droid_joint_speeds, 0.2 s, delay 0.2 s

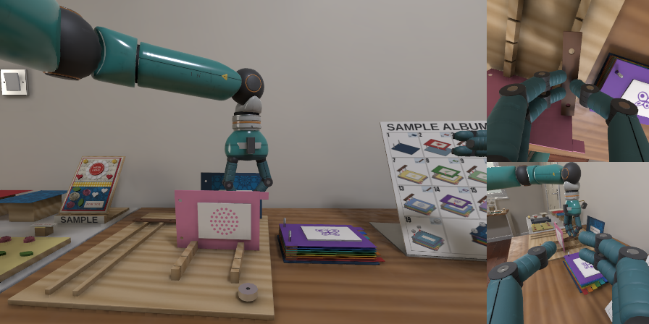R joints 90 22 2 28 106 -99 4, 637 -15 213, -22 98 0, 98 22 0, 26, tips 0 -22 146, 12 21 147, -12 21 147. L joints 103 74 -77 82 -83 84 -12, 579 334 93, 0 -1 -100, 73 -68 1, 3, tips 0 11 144, 12 -10 145, -12 -10 146. Torso joints 400. Base. Head 36 4. Camera 173 54 213, 81 58 -8, 58 -81 0

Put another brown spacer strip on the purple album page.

[0.00, 0.00, 0.00, 0.01, 0.00, 0.01, 0.01, 0.79, 0.000, 0.000, 0.000, 0.000, 0.000, 0.000, 0.000, 0.000, 0.000, 0.00, -0.25, 0.00, -0.10, -0.07, -0.01, -0.26, 1.00, 0.000, 0.000, 0.000, 0.000, 0.000, 0.000, 0.000, 0.000, 0.000, 0.000, 0.000, 0.000, 0.00, 0.00, 0.00]
